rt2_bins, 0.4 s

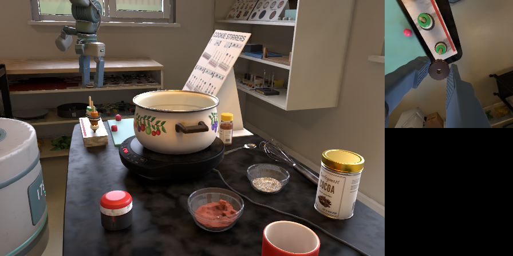R 283 515 163, -7 6 -100, -78 61 9, 34. Base. Camera 284 -710 397, 29 90 -32, 95 -30 2

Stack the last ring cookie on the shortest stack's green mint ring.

0 123 118 117 128 128 128 168 128 128 128
